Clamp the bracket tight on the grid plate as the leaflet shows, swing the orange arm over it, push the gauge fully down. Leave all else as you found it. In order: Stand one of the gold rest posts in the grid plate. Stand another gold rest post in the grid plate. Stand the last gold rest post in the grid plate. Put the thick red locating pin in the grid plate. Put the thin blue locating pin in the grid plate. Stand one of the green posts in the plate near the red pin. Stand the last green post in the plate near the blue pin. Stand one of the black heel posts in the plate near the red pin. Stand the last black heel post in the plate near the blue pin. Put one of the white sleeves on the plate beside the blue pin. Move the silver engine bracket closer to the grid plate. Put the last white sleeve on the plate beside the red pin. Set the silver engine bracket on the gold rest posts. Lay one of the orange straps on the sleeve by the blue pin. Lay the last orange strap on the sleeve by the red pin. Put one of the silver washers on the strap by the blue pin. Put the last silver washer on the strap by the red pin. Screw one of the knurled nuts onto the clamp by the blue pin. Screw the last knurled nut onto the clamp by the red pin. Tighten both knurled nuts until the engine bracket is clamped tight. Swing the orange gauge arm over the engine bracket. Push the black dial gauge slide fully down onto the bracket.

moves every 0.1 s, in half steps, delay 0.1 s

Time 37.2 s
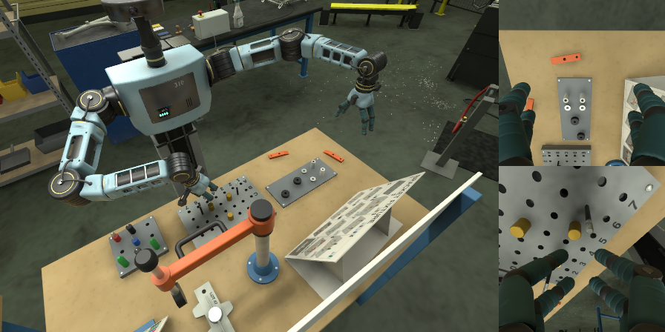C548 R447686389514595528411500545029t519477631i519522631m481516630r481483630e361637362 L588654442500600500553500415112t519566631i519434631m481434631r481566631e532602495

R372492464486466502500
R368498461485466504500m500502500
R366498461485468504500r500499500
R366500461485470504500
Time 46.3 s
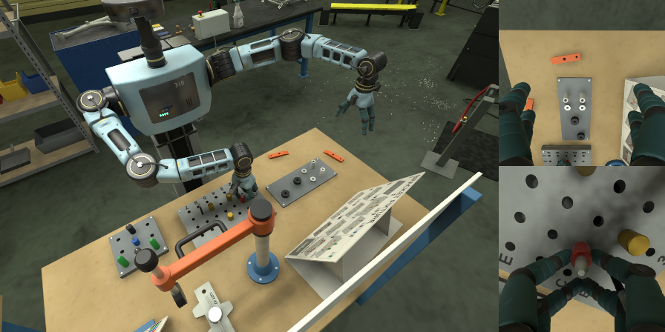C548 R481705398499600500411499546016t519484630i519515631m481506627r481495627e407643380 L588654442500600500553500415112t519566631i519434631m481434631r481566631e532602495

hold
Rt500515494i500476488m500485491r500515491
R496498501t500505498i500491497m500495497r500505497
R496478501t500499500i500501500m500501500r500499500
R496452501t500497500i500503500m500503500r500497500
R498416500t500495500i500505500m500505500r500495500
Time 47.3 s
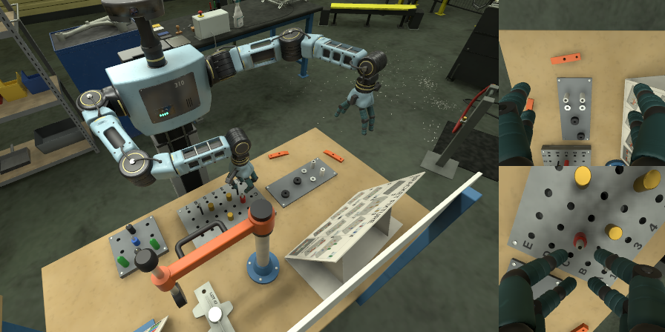C548 R480687398500600500411500546029t519477631i519522631m481516629r481484630e407637377 L588654442500600500553500415112t519566631i519434631m481434631r481566631e532602495

R399458457500506500500m500505501
R380484451500508502500
R372496447502508502500
R370500447502506502500
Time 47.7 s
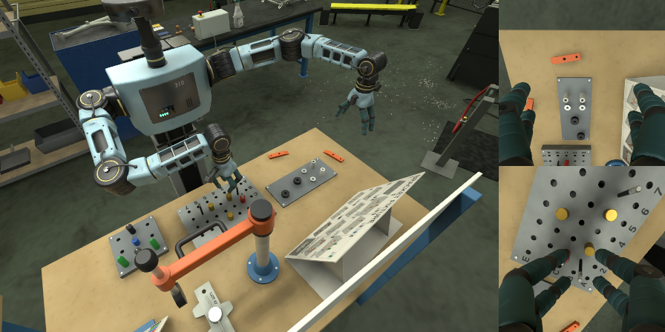C548 R467679392501600499413501549029t519478631i519523631m481521631r481478631e394634368 L588654442500600500553500415112t519566631i519434631m481434631r481566631e532602495

R372502447502506502500
R372502447502506502500
R370500447502508502500
R370500447500508502500
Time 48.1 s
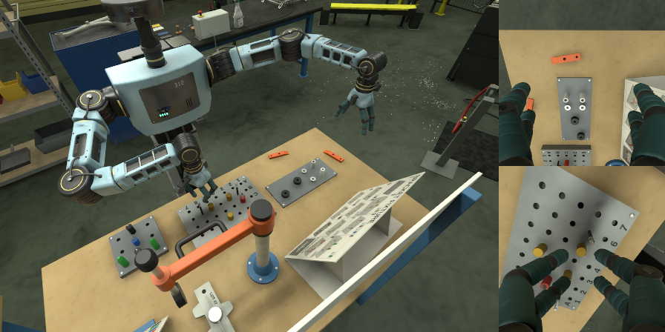C548 R446679383501600500415501552029t519478631i519523631m481522631r481478631e372635362 L588654442500600500553500415112t519566631i519434631m481434631r481566631e532602495

R370500447
R370502449500506502500
R370502449502506502500
R370500447502508502500
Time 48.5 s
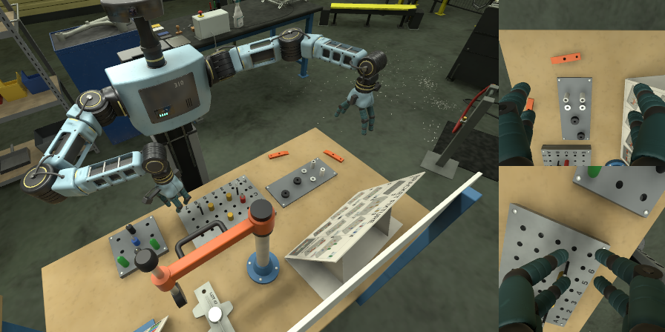C548 R425679374501600500417501555029t519478631i519523631m481522631r481478631e349633363 L588654442500600500553500415112t519566631i519434631m481434631r481566631e532602495

R372500447502508502500
R372500447500506502500
R374506450500506502500
R387528454500506502500
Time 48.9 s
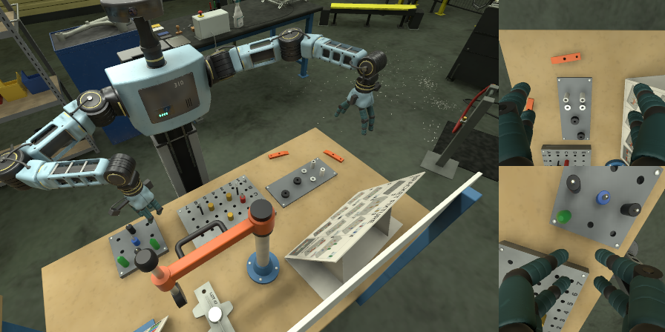C548 R403679365501600500419501559029t519478631i519523631m481522631r481478631e326626371 L588654442500600500553500415112t519566631i519434631m481434631r481566631e532602495

R406556462
R441584477
R469598488
R490598499
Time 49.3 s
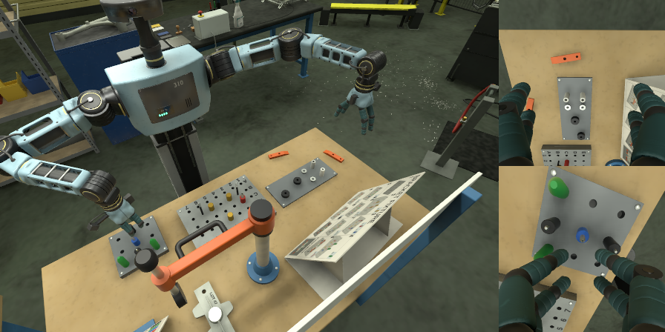C548 R386689358500600501421500561029t519478631i519523631m481522631r481478631e315622381 L588654442500600500553500415112t519566631i519434631m481434631r481566631e532602495

R498586502498502500500
R499568504
R499552504
R498532502
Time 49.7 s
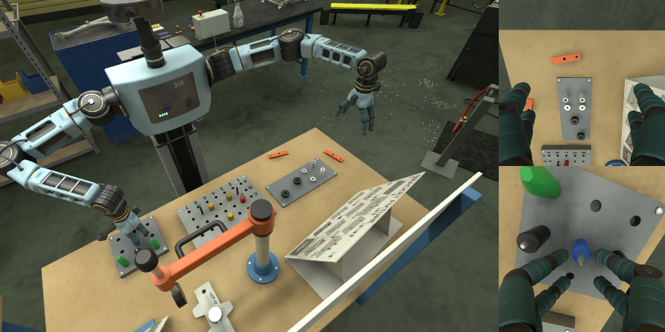C548 R386702357500600501421500561029t519478631i519523631m481522631r481478631e316625380 L588654442500600500553500415112t519566631i519434631m481434631r481566631e532602495

hold
hold
hold
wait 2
R500498502t500506500i500494500m500495500r500506500
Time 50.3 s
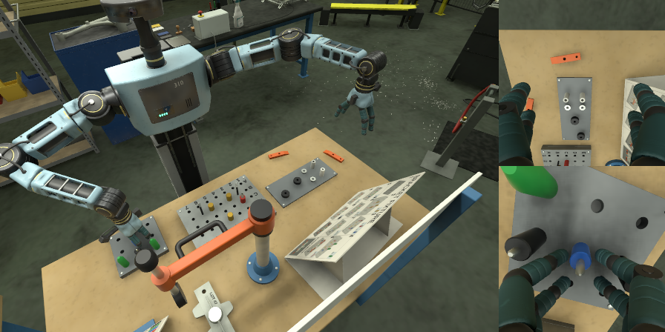C548 R386706357500600500421500561029t519478631i519523631m481522631r481478631e317627380 L588654442500600500553500415112t519566631i519434631m481434631r481566631e532602495

R502498502t500503499i500497499m500498499r500503499
Rt500509497i500487496m500487496r500513496
Rt500505500i500495500m500496500r500505500
Rt500498501i500500501r500503501
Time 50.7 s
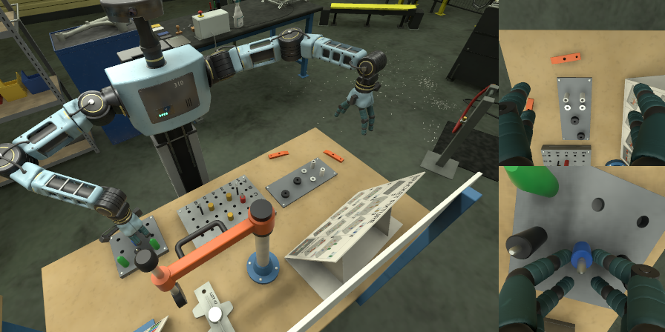C548 R386706358500600500421500561019t519483630i519517630m481516629r481485629e317627379 L588654442500600500553500415112t519566631i519434631m481434631r481566631e532602495

Ri500503501m500500502r500500502
Ri500502500m500498501r500502501
Rm500497501
Rt500509497i500487496m500491496r500510496
Rt500505500i500495500m500498500r500501500
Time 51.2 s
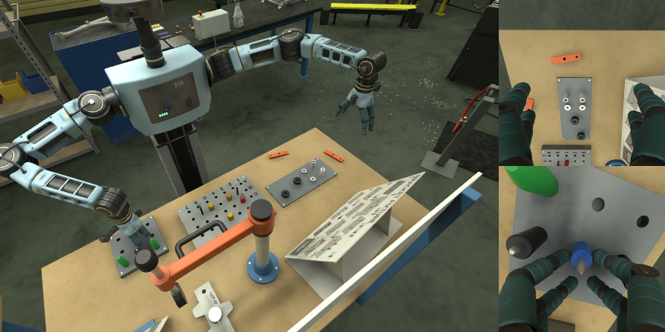C548 R386706358500600500421500561024t519480631i519520631m481513631r481488631e317627379 L588654442500600500553500415112t519566631i519434631m481434631r481566631e532602495

R498490502t500505500i500499500
R498480502t500506498i500491497m500493498r500507498
R498464502t500514493i500478489m500481490r500519490
R498448500t500519490i500468482m500473483r500528483
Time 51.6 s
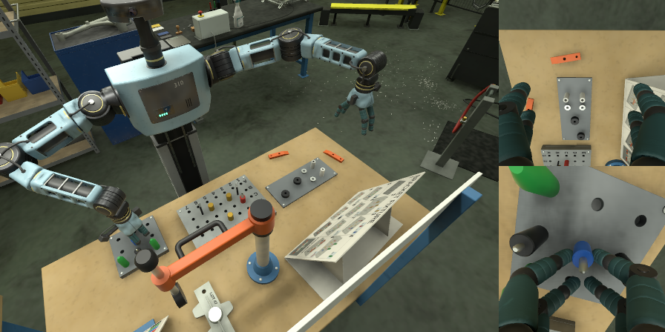C548 R386704358501600500421500561018t519484631i519518631m481508629r481493630e316626380 L588654442500600500553500415112t519566631i519434631m481434631r481566631e532602495

R500428502t500517491i500469483m500477485r500523485
R506414503t500518492i500469483m500477486r500523485
R525410508r500523485
R551414513502506500500
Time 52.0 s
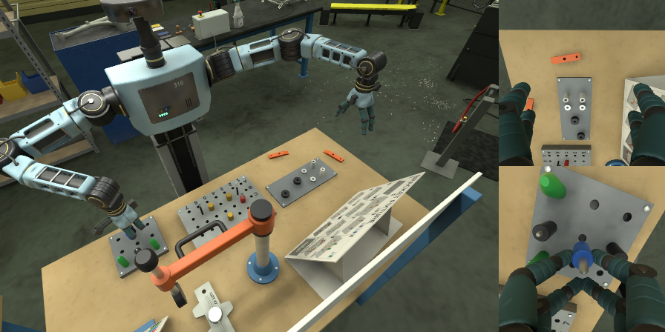C548 R387694358501600500421501561016t519485630i519516630m481506628r481495628e315623381 L588654442500600500553500415112t519566631i519434631m481434631r481566631e532602495

R576436519502526500500m500477486
R594462523500544500500e579534441
R609484528500554500500e598538435
R623494532500556500500
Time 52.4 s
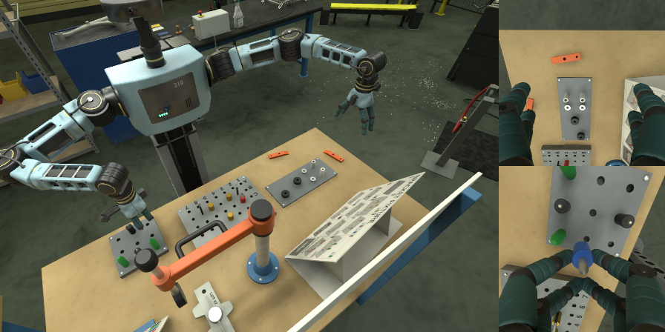C548 R398683360500600500429500570016t519485630i519516630m481505628r481495628e322626374 L588654442500600500553500415112t519566631i519434631m481434631r481566631e532602495

R628498534500554500500
R632498535500554500500
R632498535500554500500
R630498535500554498500
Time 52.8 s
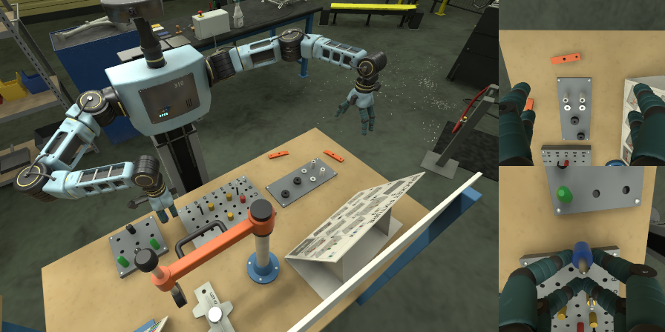C548 R422682366499600500459500591016t519485630i519516630m481505628r481495628e343633364 L588654442500600500553500415112t519566631i519434631m481434631r481566631e532602495

R617502531498556498500
R603508527498556498500
R586532522498542498500
R570556518
